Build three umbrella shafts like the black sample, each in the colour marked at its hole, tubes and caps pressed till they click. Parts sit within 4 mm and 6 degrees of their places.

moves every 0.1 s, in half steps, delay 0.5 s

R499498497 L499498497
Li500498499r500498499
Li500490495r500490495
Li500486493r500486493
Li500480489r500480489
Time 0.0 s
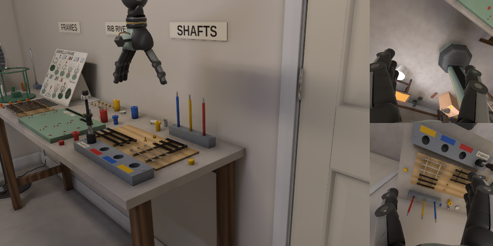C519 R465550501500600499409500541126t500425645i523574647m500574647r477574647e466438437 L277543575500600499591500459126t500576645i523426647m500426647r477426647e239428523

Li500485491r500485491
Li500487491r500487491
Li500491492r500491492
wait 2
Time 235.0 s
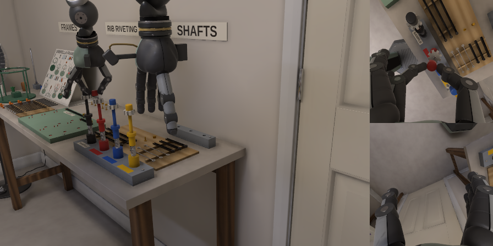C519 R486550406499600499467500594126t500425645i523574647m500574647r477574647e440437362 L427559507493596526599504511015t500518644i523418643m500485647r477418643e412443544

L499504506
L498506503
L497508501
L497510501
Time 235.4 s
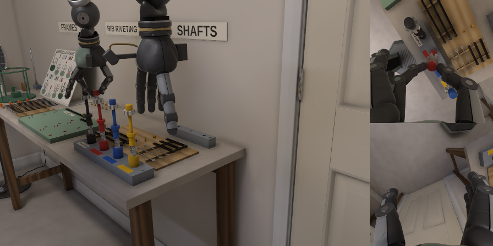C519 R486550406499600499467500594126t500425645i523574647m500574647r477574647e440437362 L427560510493596525599505511015t500518644i523418643m500485647r477418643e411443545

L497510501
L496506503
hold
hold
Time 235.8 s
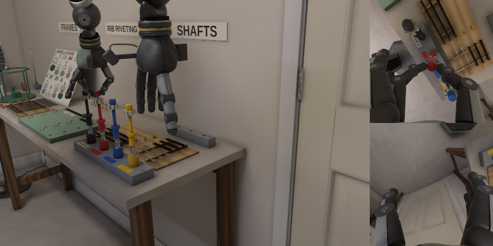C519 R486550406499600499467500594126t500425645i523574647m500574647r477574647e440437362 L428561511493596525599504511015t500518644i523418643m500485647r477418643e411444546

hold
Lt500498500m500504499
Lt500501500m500501500
L497500501m500499500
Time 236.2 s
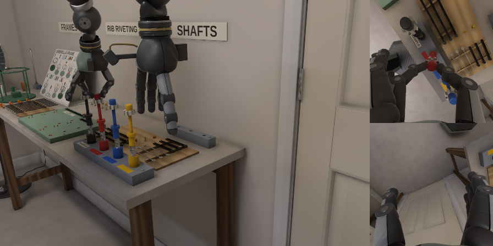C519 R486550406499600499467500594126t500425645i523574647m500574647r477574647e440437362 L427563511493596525599505511015t500518644i523418643m500485647r477418643e412446546

hold
Lt500501500m500499500
Lm500499500
Lt500505500m500496500
Lt500504500
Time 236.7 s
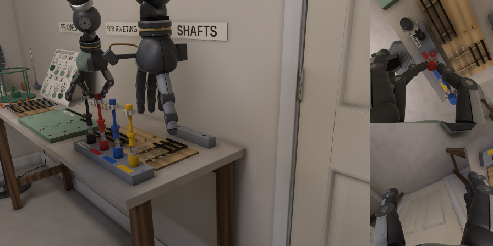C519 R486550406499600499467500594126t500425645i523574647m500574647r477574647e440437362 L427563511493596525599504511017t500519644i523418643m500484647r477418643e412446546

Li500493496m500495500r500493496
Lt500501500i500487492r500487492
Li500487492r500487491
L497498501i500488491r500487491
Li500490493r500490493
Li500493494r500493495
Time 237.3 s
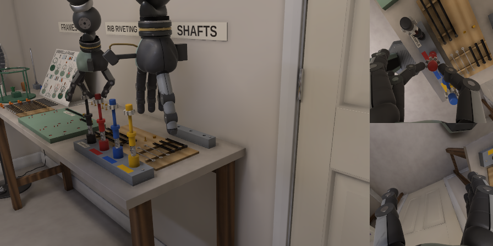C519 R486550406499600499467500594126t500425645i523574647m500574647r477574647e440437362 L427563511493596525599504511024t500523644i523418643m500480647r477418643e412446546

Lr500497497
Li500498498
L497494501499500502500t500498500m500505499
L497486501499500506500t500496500m500506499
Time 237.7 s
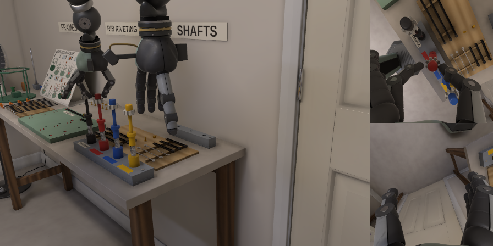C519 R486550406499600499467500594126t500425645i523574647m500574647r477574647e440437362 L427563511493596525599504511028t500523644i523404634m500478647r477402633e412446546

L498480503500500509500m500506500
L500480504500498509500t500496500m500505500
L498486503499498506500t500496500m500505500
L498496503t500496501m500505500
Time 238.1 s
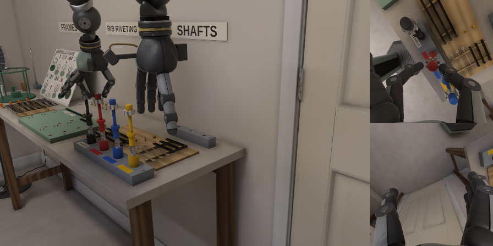C519 R486550406499600499467500594126t500425645i523574647m500574647r477574647e440437362 L427563510492596525599505511027t500523644i523398629m500478647r477398630e412446546

L496502503t500496501m500505500
L496504503t500496500m500505500
L497504501t500495500m500505500
Lt500494500m500505500
